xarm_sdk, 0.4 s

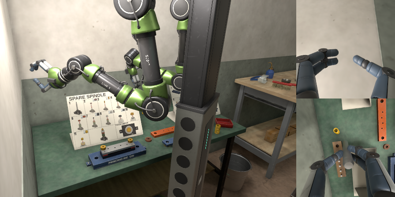R 408 -288 1041, -15 -23 -96, -85 53 0, 9, tips 0 -13 145, 12 13 147, -12 13 146. L 511 356 1235, 96 29 4, 4 2 -100, 32, tips 0 25 129, 12 -24 131, -12 -24 131. Base. Camera -348 861 1489, 46 -81 -37, -86 -51 4
right.set_servo_cartesian([408.0, -287.9, 1041.2, 180.0, -16.1, -122.3])
right.set_gripper_position(57)
right.move_thumb(0.0, -12.8, 144.7)
right.move_index(11.5, 12.6, 146.8)
right.move_middle(-11.5, 13.0, 146.1)
left.set_servo_cartesian([511.4, 355.9, 1234.8, -87.7, 0.2, -72.9])
left.set_gripper_position(215)
left.move_thumb(0.0, 25.1, 129.4)
left.move_index(11.5, -23.8, 130.6)
left.move_middle(-11.5, -23.9, 130.9)
base.move(0.0, 0.0, 0.0)

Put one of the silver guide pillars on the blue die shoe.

right.set_servo_cartesian([333.5, -222.2, 1086.5, 174.5, -20.6, -112.5])
right.set_gripper_position(0)
right.move_thumb(0.0, 6.2, 135.8)
right.move_index(11.5, -4.7, 138.9)
right.move_middle(-11.5, -1.4, 140.0)
left.set_servo_cartesian([511.3, 355.9, 1234.8, -87.6, 0.2, -73.0])
left.move_thumb(0.0, 24.7, 129.2)
left.move_index(11.5, -23.6, 130.5)
left.move_middle(-11.5, -24.2, 130.8)
